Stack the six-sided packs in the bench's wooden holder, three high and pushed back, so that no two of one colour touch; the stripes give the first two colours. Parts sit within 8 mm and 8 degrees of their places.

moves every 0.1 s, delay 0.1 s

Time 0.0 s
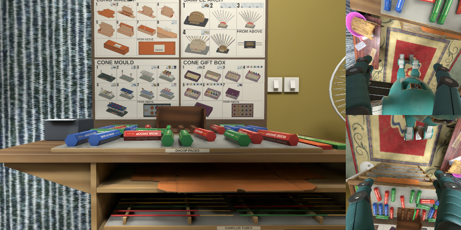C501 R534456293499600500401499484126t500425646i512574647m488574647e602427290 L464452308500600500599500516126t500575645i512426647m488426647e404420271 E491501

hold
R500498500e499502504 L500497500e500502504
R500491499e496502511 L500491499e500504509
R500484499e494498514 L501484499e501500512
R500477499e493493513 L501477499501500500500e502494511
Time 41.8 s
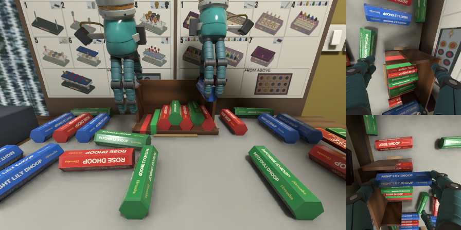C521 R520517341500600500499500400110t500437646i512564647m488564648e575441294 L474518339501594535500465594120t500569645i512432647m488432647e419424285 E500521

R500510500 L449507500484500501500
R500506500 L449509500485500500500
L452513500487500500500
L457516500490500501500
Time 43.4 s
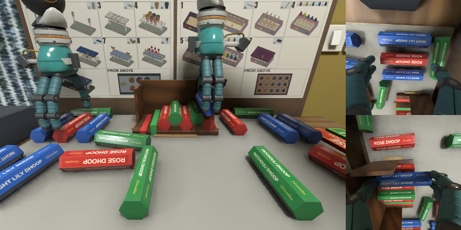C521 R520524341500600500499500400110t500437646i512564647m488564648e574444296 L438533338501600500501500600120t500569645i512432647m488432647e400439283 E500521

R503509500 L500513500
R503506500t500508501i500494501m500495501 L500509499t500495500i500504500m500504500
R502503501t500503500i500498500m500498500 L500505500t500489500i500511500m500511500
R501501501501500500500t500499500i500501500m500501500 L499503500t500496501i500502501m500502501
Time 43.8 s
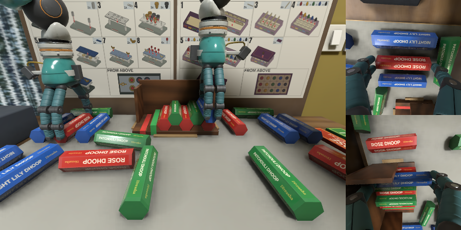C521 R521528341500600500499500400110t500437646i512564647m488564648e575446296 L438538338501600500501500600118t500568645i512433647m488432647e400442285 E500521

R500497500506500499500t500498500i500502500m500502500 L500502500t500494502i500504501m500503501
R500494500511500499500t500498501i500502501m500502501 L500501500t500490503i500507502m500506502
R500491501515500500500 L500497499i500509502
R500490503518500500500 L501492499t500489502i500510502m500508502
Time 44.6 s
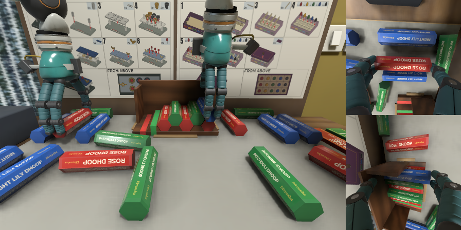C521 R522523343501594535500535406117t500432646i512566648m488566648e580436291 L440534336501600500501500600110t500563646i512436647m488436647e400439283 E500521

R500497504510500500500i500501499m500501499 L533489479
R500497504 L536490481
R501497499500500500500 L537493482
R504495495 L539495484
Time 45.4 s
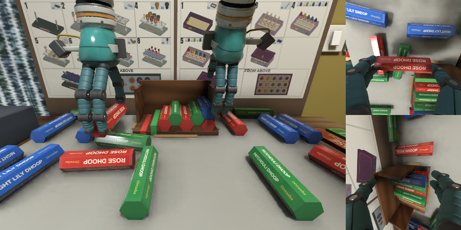C521 R528519343500589545500545411119t500431645i512567647m488567647e587433288 L470526322500600499501501600110t500563646i512436647m488437647e416430287 E500521

R553506495484500500500e535508484 L527505517
R553505496483500500500e529509486 L520503527
R554509496483500500500e524512489 L510505531
R553507496484500500500 L504502533
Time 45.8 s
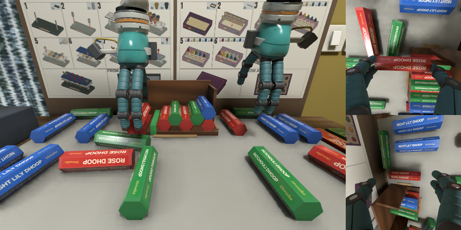C521 R550521340500597526500526403120t500431645i512568647m488568647e601435281 L483528329500600499501501600110t500563646i512436647m488437647e427434292 E500521

R550510495485500500500 L500504526
R546511496488500499500 L499503519
R535513497492500499500 L498503509
R522513498495500500500 L499503503
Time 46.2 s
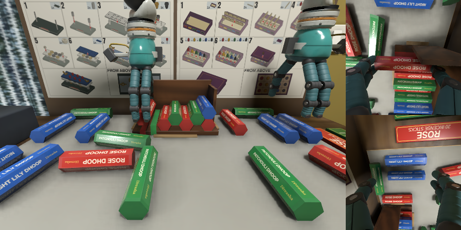C521 R572525338499600504499504400120t500431645i512568647m488568647e609440277 L483529340500600499501501600110t500563646i512436647m488437647e432440295 E500521

R511511499 L500502501501500500500
R503508500 L500501500
hold
hold
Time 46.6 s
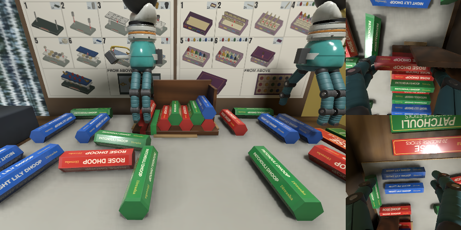C521 R578530337499600500500500400120t500431645i512568647m488568647e610443277 L483530341500600499501501600110t500563646i512436647m488437647e432441296 E500521

R500500500
hold
R500501500 L500501500
R499506500 L499504500
R499512500 L499509501
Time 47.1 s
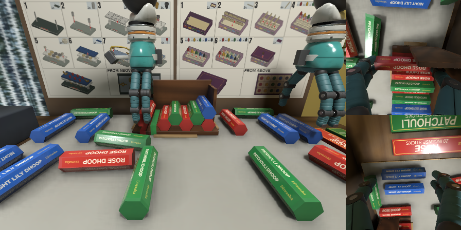C521 R578530337499600500499500400120t500431645i512568647m488568647e610443277 L483530341500600500501500600110t500563646i512436647m488437647e432441296 E500521

R500516500 L498511501
R500516500 L497511501
R500513500e496501504 L497508501
R500509500t500505500i500496500m500496500e496499503 L497506500t500492501i500507501m500506501
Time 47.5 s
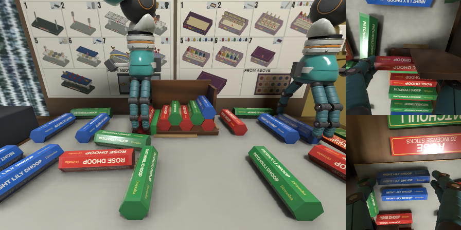C521 R578537337499600500499500400120t500431645i512568647m488568647e610446278 L482534341500600499501501600110t500563646i512436647m488437647e432443296 E500521

R500504500t500511500i500489500m500489500e499503502 L498503500t500497501i500502501m500502501
R500503499t500504501i500497501m500498501 L499501501501500500500t500501500i500499500m500499500
R500502500t500506502i500496501m500497501 L500498501505500500500t500502500i500498500m500498500
R500501500t500511503i500494502m500494502 L500495500511500500500t500503500i500497500m500497500
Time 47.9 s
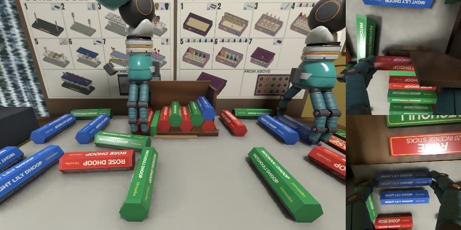C521 R578540337499600500499500400113t500435645i512564647m488565647e609447279 L481536341500600501501499600113t500565646i512435647m488435647e431445296 E500521

R500497500i500492502 L500491502515500500500
R499493499t500511502i500491502m500491502 L500489503518500500500i500499500m500499500
R496486500t500511501 L500489502519500500500t500501500
R491479500 L500490500518500500500t500501500e502479491
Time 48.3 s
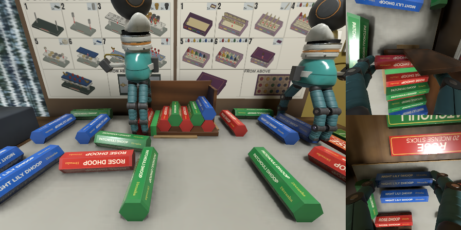C521 R577538337499600500499500400110t500437646i512564647m488564647e609447279 L481532343500597525501475597118t500567646i512432647m488432647e430436293 E500521

R483476501500500499500 L500491500518500500500t500501500e495491495
R475475501 L500492502518500500500t500501500e490499498
R470475502 L500493503514500499500m500499500e492503500
R468478502 L500496501510500499500e497499499
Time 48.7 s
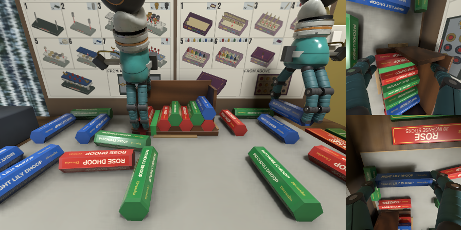C521 R569527338500600500500500400110t500437646i512564647m488564648e607442279 L481528344500587549501451587119t500569646i512433647m488433647e429430291 E500521

R468480502 L500493497i500499500e498495497
R467481502 L499489493501498500500
R465482502 L491485493499493498500
R464484502e478491509 L484482496498488495500
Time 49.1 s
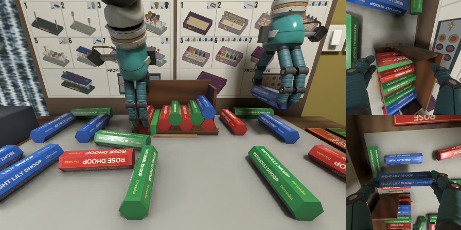C521 R555518339500600500500500400110t500437646i512564647m488564648e599437283 L481524343500584555498445584120t500569646i512432647m488432647e427429290 E500521

R464486502e476491509 L480485501497485494500
R464487502e474491509 L479489505496484494500
R464489501e475495509 L480493507496483494500
R462489502e475496508 L481493509497483494500
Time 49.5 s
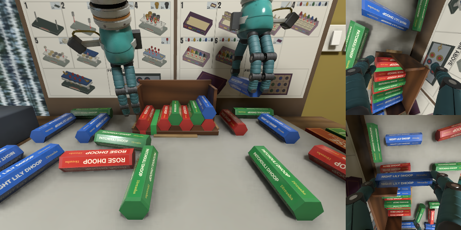C521 R539512339500600500500500400110t500437646i512564647m488564648e589434287 L472518343496586550474450583120t500569646i512432647m488432647e420426286 E500521

R462494501e473499509 L483497508496483494500
R461494503 L483495509497483494500
R461501502 L484498508497483494500
R464506501 L484499508497483494500
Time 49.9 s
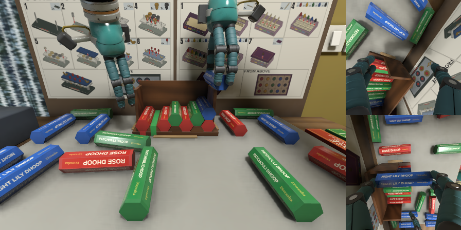C521 R522509340500600500500500400110t500437646i512564647m488564648e577433291 L464517347492589544450458576120t500569646i512432647m488432647e416426285 E500521

R469512501 L485499508496483494500
R475517502501500501500 L485499508496483493500
R484520501 L486499508497484493500
R491520500 L485500508497483494500
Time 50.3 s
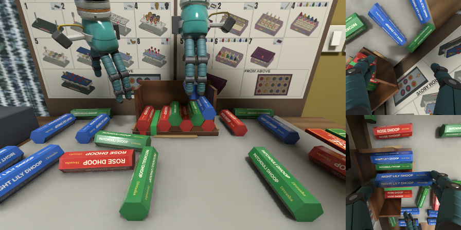C521 R510515341500600500500500400110t500437646i512564647m488564648e565437294 L458516350491593537428468562120t500569646i512432647m488432647e413429285 E500521

R496516500 L485501509497483494500
R499512500 L485501509497484494500
R500508501 L484502509497484494500e498504501
R500505500 L484503509497483494500
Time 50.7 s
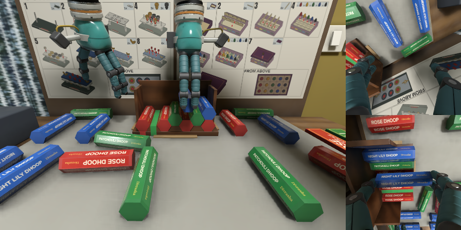C521 R508522341500600500500500400110t500437646i512564647m488564648e563441296 L451517353491595530412478543120t500569646i512432647m488432647e410431285 E500521

L484503509497483494500
R500499500 L484504510497483494500
L483508510496483494500
L483511510496484494500
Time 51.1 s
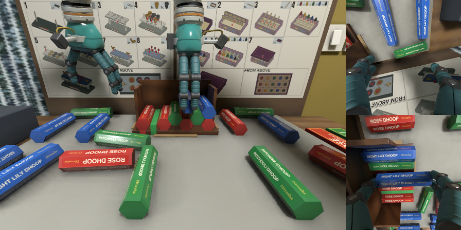C521 R508522341500600500500500400110t500437646i512564647m488564648e563441296 L444518357493597522403489520120t500569646i512432647m488432647e409434286 E500521

L483514510497484494500
L485517509498485494500
L490519506498488495500
L494518503498492497500
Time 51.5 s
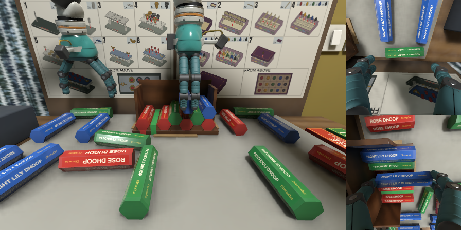C521 R508522341500600500500500400110t500437646i512564647m488564648e563441296 L438525361498599517400498497120t500569646i512432647m488432647e408440288 E500521

L498514501499496499500
L500508500
L500504500
hold
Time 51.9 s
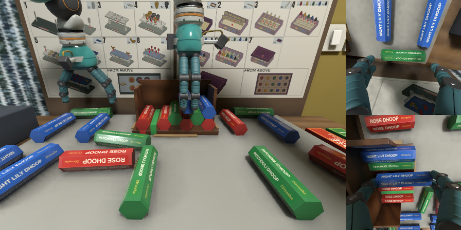C521 R508522341500600500500500400110t500437646i512564647m488564648e563441296 L437530362499599515400500491120t500569646i512432647m488432647e408444290 E500521

hold
hold
R500504501 L500506499
R500509501 L500512498501499500500
R500512501e495504502 L499516499
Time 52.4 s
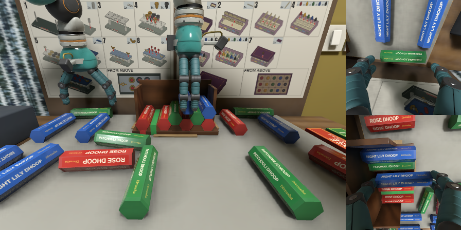C521 R508523341500600500500500400110t500437646i512564647m488564648e563442297 L437532361498599515400500491120t500569646i512432647m488432647e408445290 E500521

R500511501 L500516500
R500508501 L500513500
R500507500t500508501i500493501m500493501 L500510499t500496500i500504500m500503500
R500503501t500503500i500498500m500498500 L500505500t500489500i500511500m500511500
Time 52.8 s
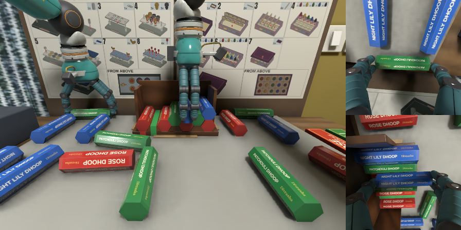C521 R508528341500600500500500400110t500437646i512564647m488564648e562444297 L437538361498599516400500491120t500569646i512432647m488432647e409448291 E500521

R500501501t500499500i500501500m500501500 L500503500t500497501i500502501m500502501
R500497501505500499500t500498500i500502500m500502500 Lt500495501i500503501m500503501
R500494500511500500500t500498501i500503501m500503501 L500500500t500490502i500506502m500505502
R500490501516500500500 L500494500500501500500t500489502m500507502
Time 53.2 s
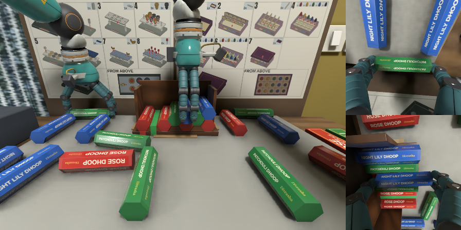C521 R508528342500600505500505400114t500435646i512566647m488566647e562444297 L436539361498599516400500491112t500565646i512435647m488435647e409449291 E500521

R500489502518500500500i500501500m500500501 L502487499500502500500t500489502i500509502m500509502
R500489503519500500500t500498500i500499500m500498500 L509477497500507500500m500509501
R500491502518500500500m500499499 L515471494500512500500
R500491502517500500500 L519470492500515500500t500490501
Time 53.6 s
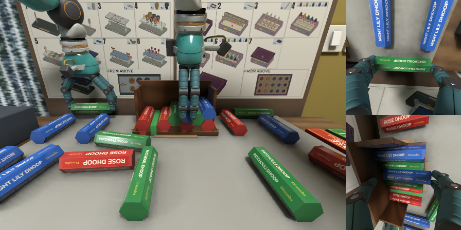C521 R508524343500595532499532405117t500433646i512567647m488567648e564433293 L439532360500599516400500498110t500563646i512436648m488436648e408446290 E500521

R501492502516499500500 L521474491499517500500i500508501
R500495503510499500500 L521478492499518500500
R500498503503500500500 L519481493500518499500
R501496499 L518484493500518499500
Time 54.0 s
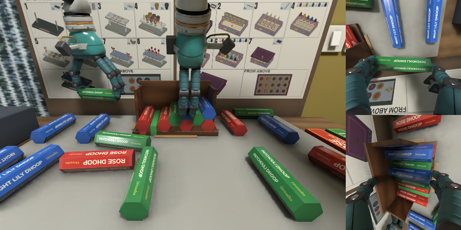C521 R508521345500587549500549413118t500432646i512567647m488567647e563427290 L448521357504599515403500524110t500563646i512436647m488436647e408440288 E500521

R502493492 L518485493500517500500
R511492484498500500500t500499500i500501500e510488492 L519485492499517500500
R521494478496499499500m500501500 L519487492499518500500
R531497473494498499500 L518488493500518500500
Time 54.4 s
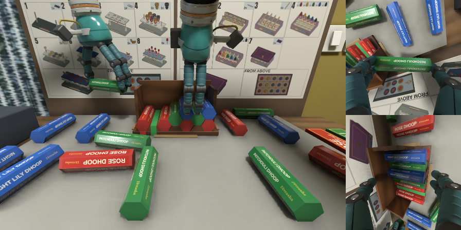C521 R512518340500588547500547412119t500431646i512567647m488567647e565424288 L456515353508599513413501549110t500563646i512436647m488436647e408438287 E500521

R538500469492497499500 L518488493500518500500
R541502468490496499500 L518490493500518500500
R541503468488496499500e548505485 L519490493500518500500e509495500
R542504469488496499500e548509483 L520491493500518500500
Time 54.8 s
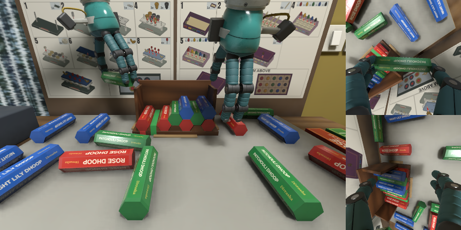C521 R528518327499593536505536407120t500431646i512568647m488568647e581421283 L464510350511599511429500571110t500563646i512436647m488436647e410437288 E500521

R542506470487495498500 L521493492500518500500
R541507471487495498500 L520495491499517500500
R541508471487495499500e542517478 L521497491500517500500
R542509471488496499500e541519476 L522500492500518500500
